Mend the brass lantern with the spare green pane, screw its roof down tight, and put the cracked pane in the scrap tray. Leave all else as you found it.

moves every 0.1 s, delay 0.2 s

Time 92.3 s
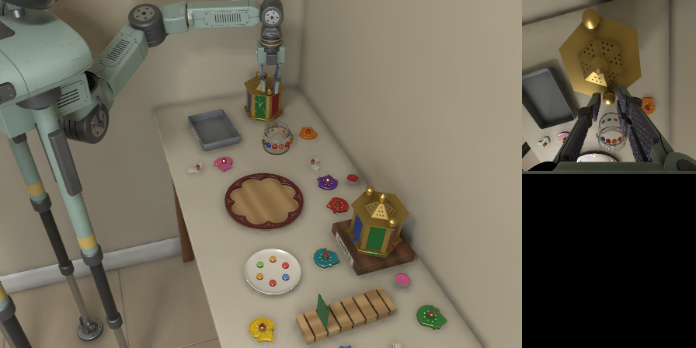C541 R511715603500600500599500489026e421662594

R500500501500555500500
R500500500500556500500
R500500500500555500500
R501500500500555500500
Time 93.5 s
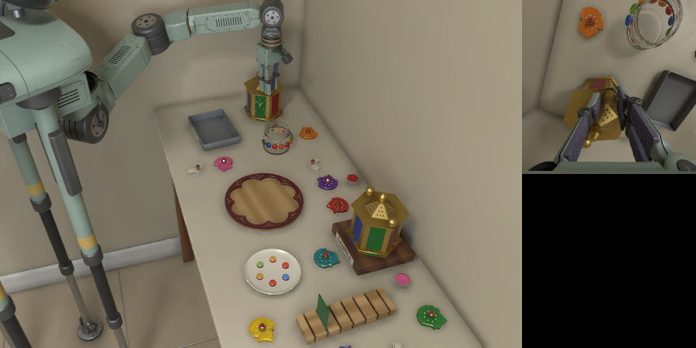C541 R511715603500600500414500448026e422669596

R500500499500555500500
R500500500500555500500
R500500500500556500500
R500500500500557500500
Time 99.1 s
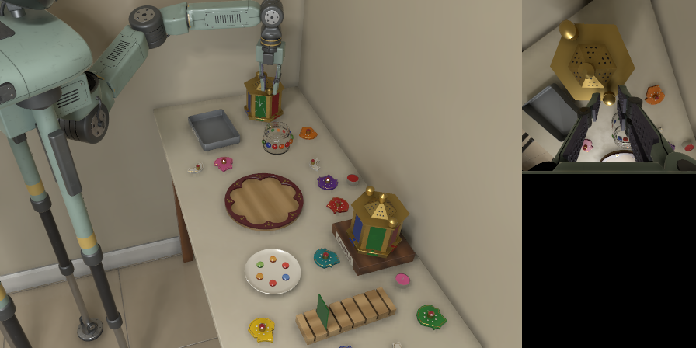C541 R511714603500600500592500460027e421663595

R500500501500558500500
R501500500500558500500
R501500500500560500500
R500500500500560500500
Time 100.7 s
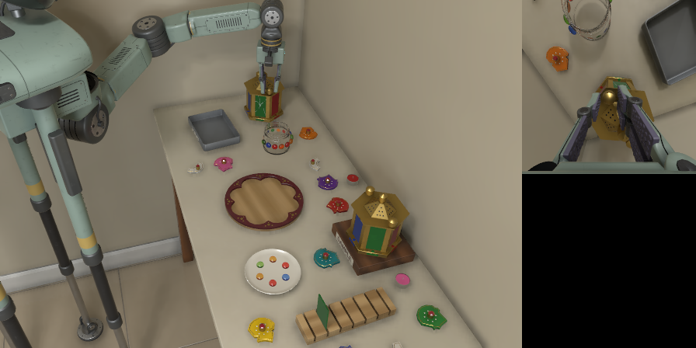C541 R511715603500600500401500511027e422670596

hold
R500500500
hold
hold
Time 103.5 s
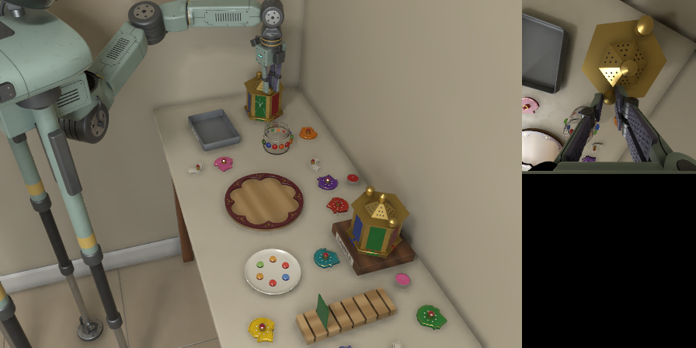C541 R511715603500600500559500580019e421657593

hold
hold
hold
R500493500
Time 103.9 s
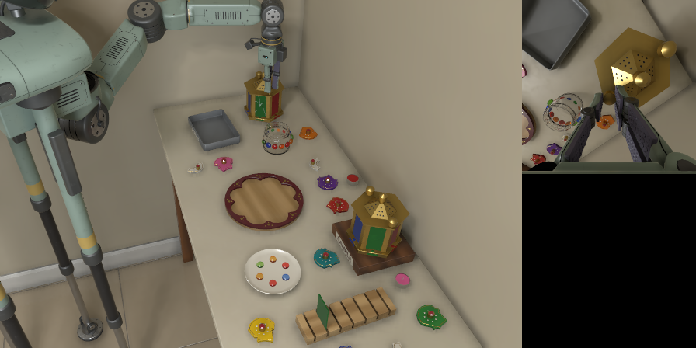C541 R511714603500600500541501591019e421656593

R501487498500502500500
R505486484500514500500
R510491467500529500500
R514499451501541500500
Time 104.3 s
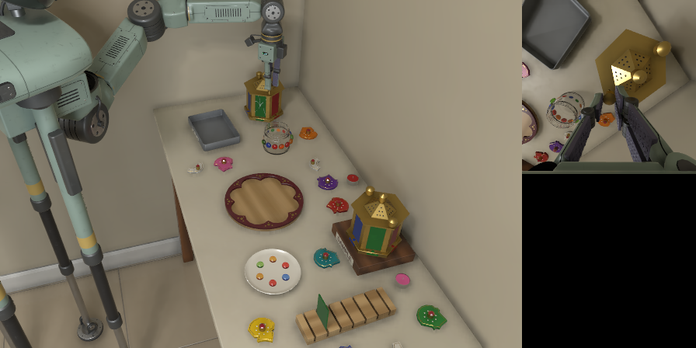C541 R512710600500600499549501587019e422655592

R516506443500548500500
R518509440499552500500
R518509440499553500500
R518509440500552500500
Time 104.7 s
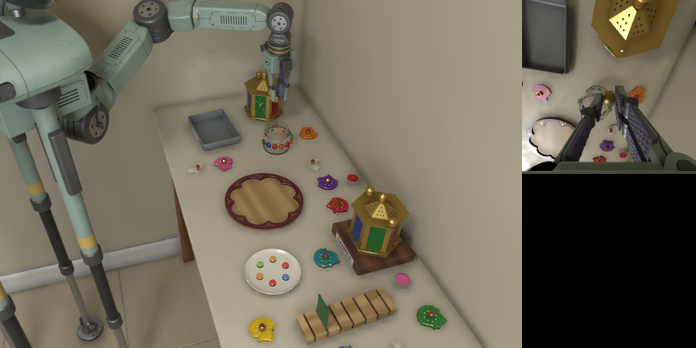C541 R518711577500600500593500537019e429656589

R518510440500552499500
R516513445499548500500e528516486
R515517449499544500500
R511525462500533500500
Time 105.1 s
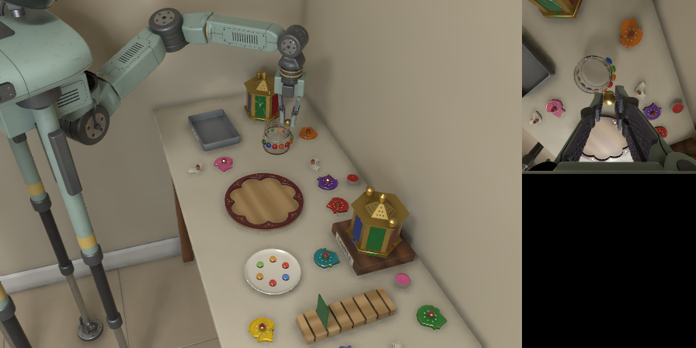C541 R526716551500600500592500461019e441661583

R507533473500524499500
R504536487499512499500
R501536496499504500500
R500531500
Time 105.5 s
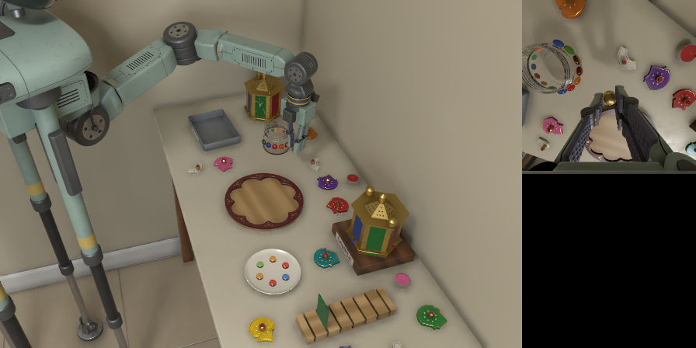C541 R529729539500600500572500430019e448669579

R500527500
R500519500
R500512500
R500506500
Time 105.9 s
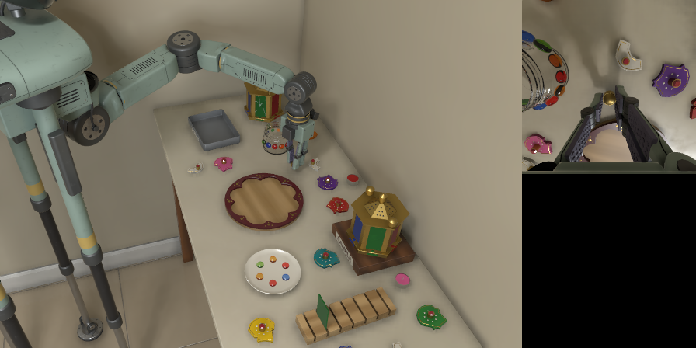C541 R529740539500600500572500430019e449675580

hold
hold
R500501500500500500514
hold
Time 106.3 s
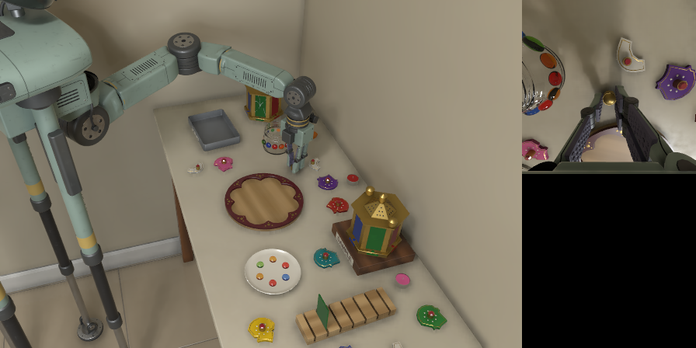C541 R529742539500600500572500430019e449675580

R500500501
hold
R500499500
hold
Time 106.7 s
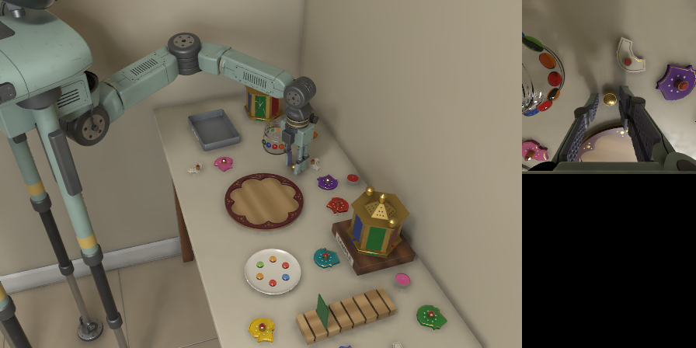C541 R529742539500600500572500430033e449675580

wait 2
R500494500
R500485501500501500500
R499472504500504500500
R497463509500509500500
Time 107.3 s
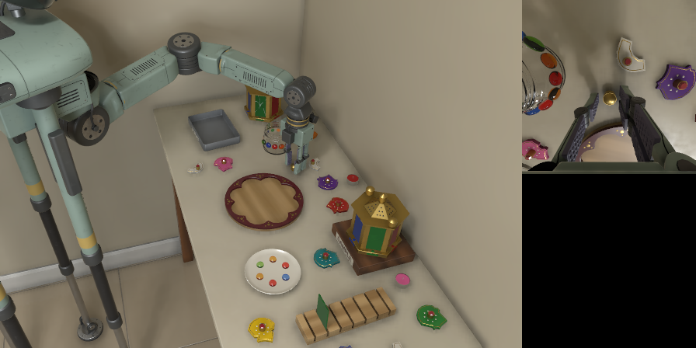C541 R529740539500600500571500430033e449674580

R494459521500521500500
R489462535500535500500
R486470545500545500500
R485475550500550500500
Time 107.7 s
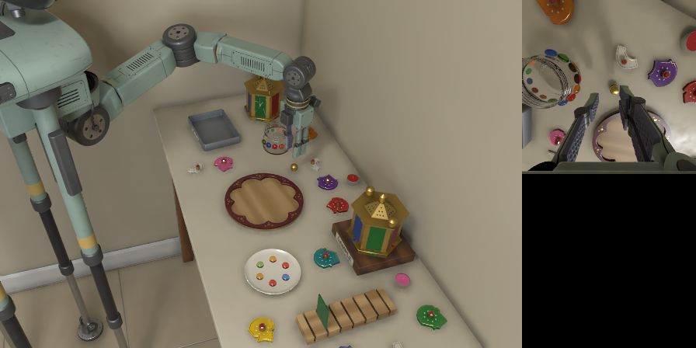C541 R527724546500600500553500415033e443667583

R485477552501553500500
R485479552501553500500
R484479553501554501500
R484478553500553501500
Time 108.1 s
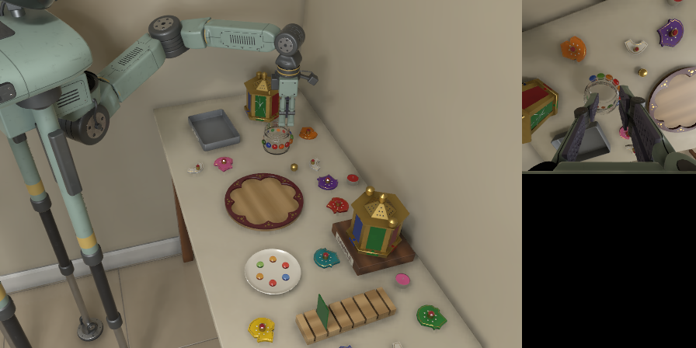C541 R521713567501600500481500402033e433666590

R485477553500554500500
R485479551501554500500
R485479551501553500500
R486479549501551500500
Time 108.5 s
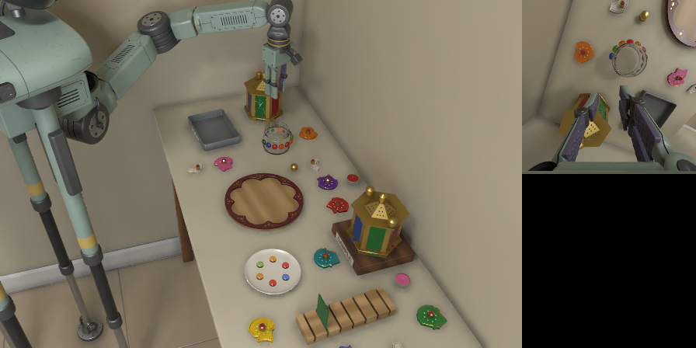C541 R514703591500600499416500445033e426664593

R485479550501551500500
R486481547501549500500
R486488548501549500500
R486496548501550500500
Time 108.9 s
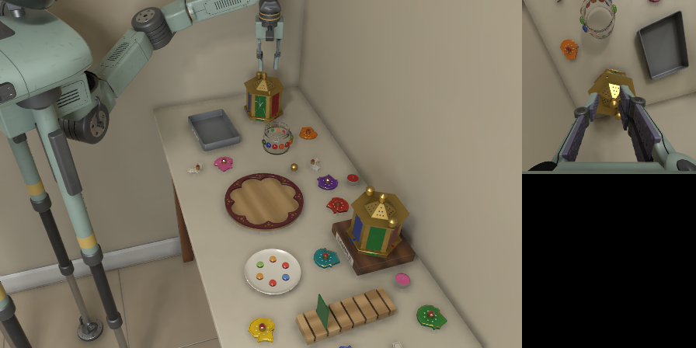C541 R508694612500600499401500517033e424662593

R490513536501538500500
R496530518501520501500
R500533505
R501523500
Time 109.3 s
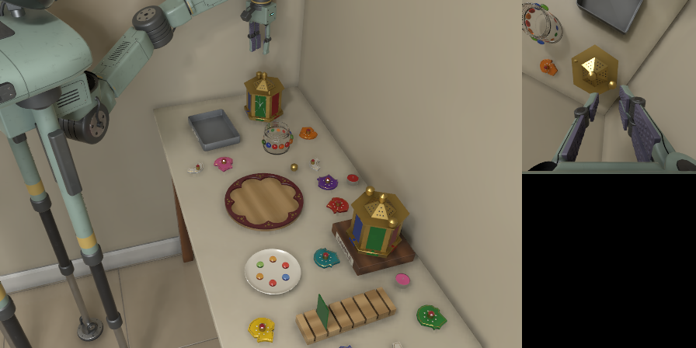C541 R503696629500600499429501570033e425664594

R500511500
R499504500
hold
hold
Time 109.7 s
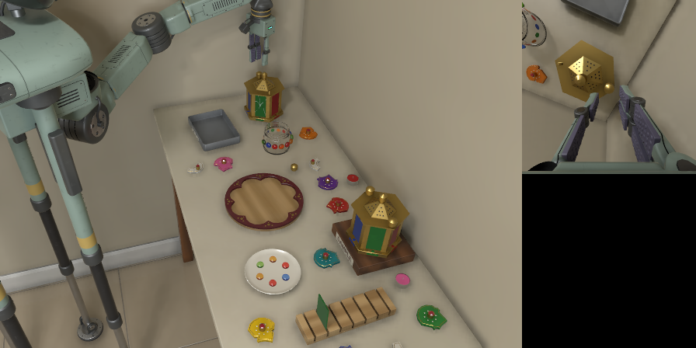C541 R503704630500600500430500572033e423667595

R501505500500501499500
R501512500
R500520500500502500500
R500523499
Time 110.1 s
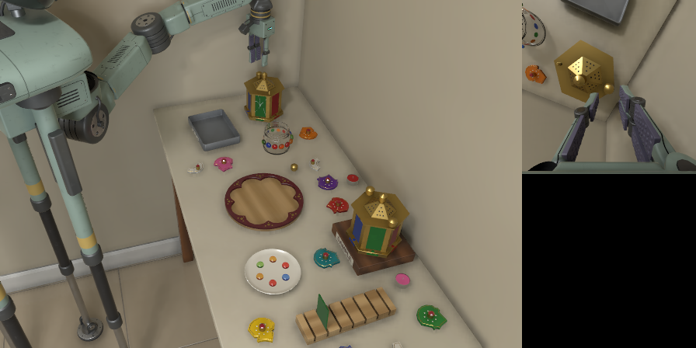C541 R503706630500600500431500572033e422669596

R500520499500501500500
R500512500
R499505500
hold
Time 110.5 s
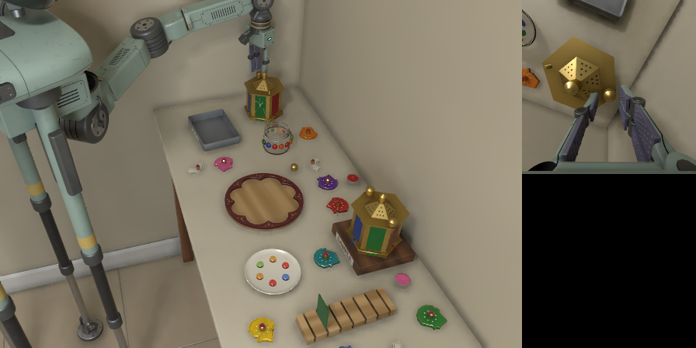C541 R503714629500600500432500574033e420673598

hold
R501500500500500500476
hold
hold
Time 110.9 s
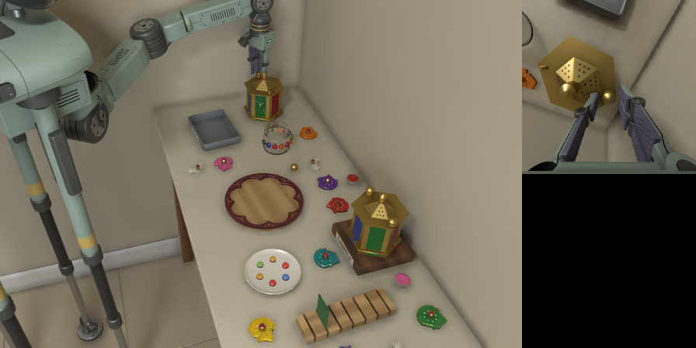C541 R503715629500600500432500574033e420673598

hold
hold
hold
hold
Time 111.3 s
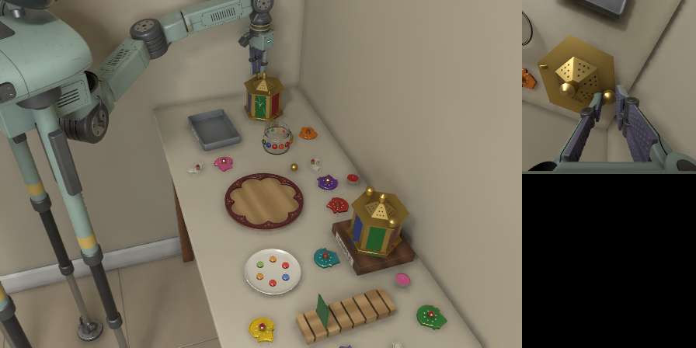C541 R503715630500600500432500574020e420673598

hold
hold
hold
R500499499499476500500
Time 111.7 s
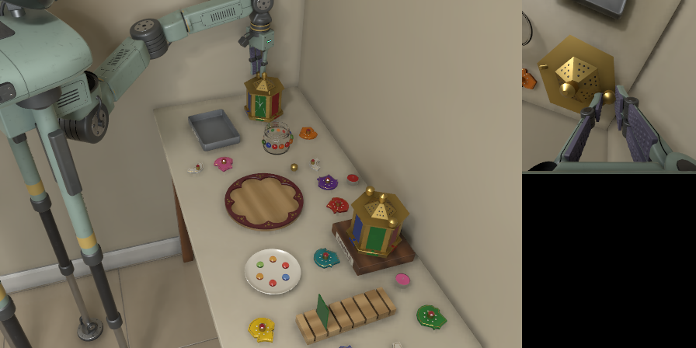C541 R503715630500600500432500574019e420673598

R500499499499450500500
R501499499500440500500e500503499
R501499499500440500500
R501499499500439499500
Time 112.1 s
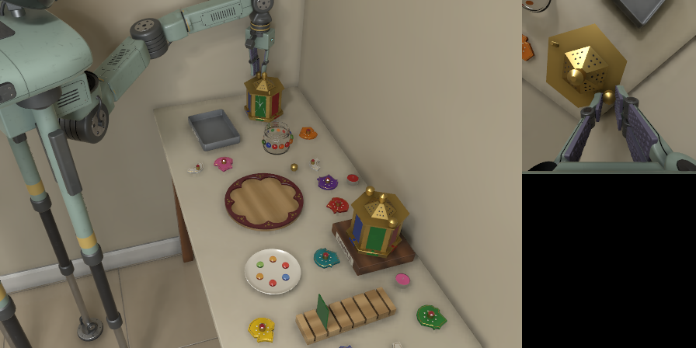C541 R503715630500600500403500525019e420673598

R501499500500440499500
R501499500499439499500
R501499500500439499500
R502499500500440500500
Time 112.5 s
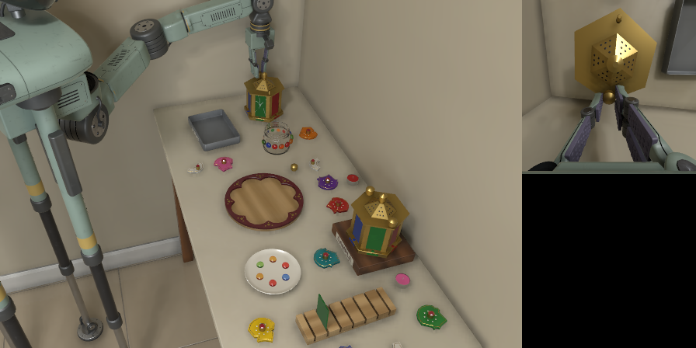C541 R502715630500600500420500440019e420673598

R502499500500440500500
R502499500500439499500
R501499500500439499500
R501499500501439499500
